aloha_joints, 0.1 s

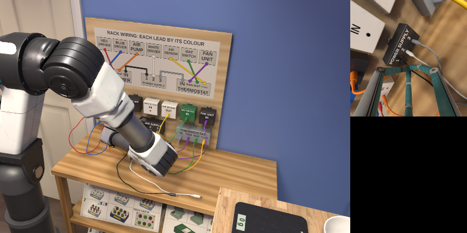R joints 21 29 -60 89 -17 -59 -100, 649 -164 833, 75 -12 -65, -65 10 -76, 0, tips 0 -1 196, 5 3 200, -5 3 200. Torso joints 514. Base. Camera -521 -507 1629, 86 12 -50, 17 -99 4
[0.368, 0.499, -1.053, 1.551, -0.293, -1.025, -1.751, 0.00, 0.000, -0.001, 0.196, 0.005, 0.003, 0.200, -0.005, 0.003, 0.200, 0.514, 0.000, 0.000, 0.000]

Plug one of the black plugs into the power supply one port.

[0.390, 0.492, -1.050, 1.528, -0.277, -1.012, -1.762, 0.17, 0.000, 0.010, 0.192, -0.018, -0.011, 0.188, 0.019, -0.011, 0.188, 0.514, 0.000, 0.000, 0.000]
